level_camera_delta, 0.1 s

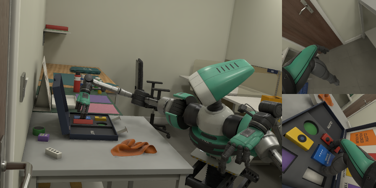R -279 506 1732, -19 98 -4, 23 1 -97, 60, tips 15 8 124, 23 82 125, 7 85 125, -10 42 57, -22 41 51. L 353 388 961, 0 100 1, 86 -1 50, 96, tips 15 12 123, 23 -106 124, 6 -106 125, -10 -40 66, -22 -39 60. Base. Camera 541, 2 19 98, 99 -12 0

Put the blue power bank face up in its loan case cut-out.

R500502500501500500504t500500500i501507500m500500500r500499504l500498505 L499500500t500500500i500500500m500500500r500500500l500499501 B500500500
